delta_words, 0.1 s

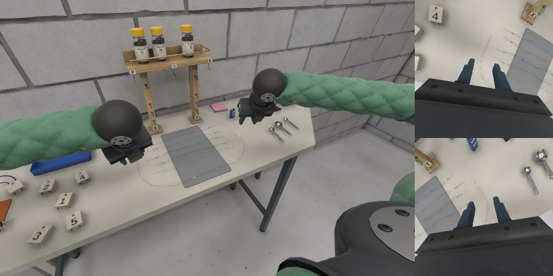R 153 384 578, -7 87 48, 100 3 9, 42. L -222 386 390, -23 88 42, 80 -8 60, 42. Camera 503, 0 63 78, 100 0 0

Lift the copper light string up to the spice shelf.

R left 2 down 36 near 9 tipnear 4 cw 6 tipright 1 L right 3 down 33 near 1 tipnear 5 ccw 8
